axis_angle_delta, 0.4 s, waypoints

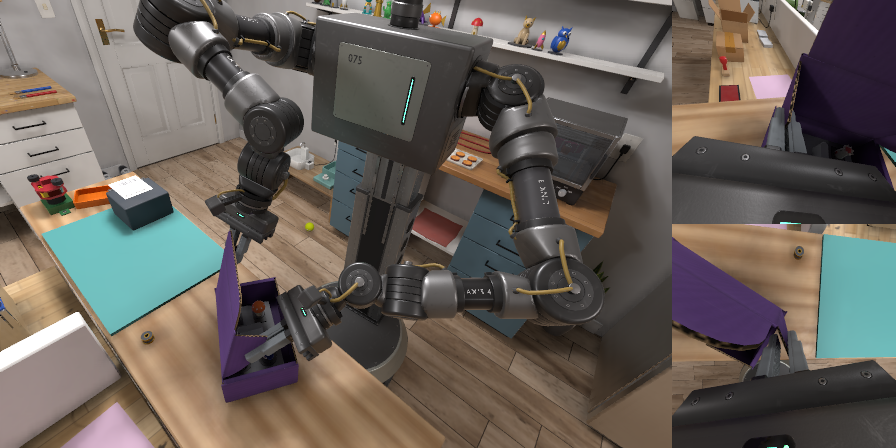R 513 -84 1025, 34 -15 -93, 11 -97 20, 12. L 632 85 999, 78 -47 -41, -52 -86 1, 2. Base. Camera 816 311 1510, -68 -37 -63, -54 83 9

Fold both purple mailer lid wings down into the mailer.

right position: 0.0 0.0 0.0; gripper: 0.8
left position: 0.0 0.0 0.0; rotation: 0.19 -0.97 0.16 0.3; gripper: 0.0
base: 0.0 0.0 0.0
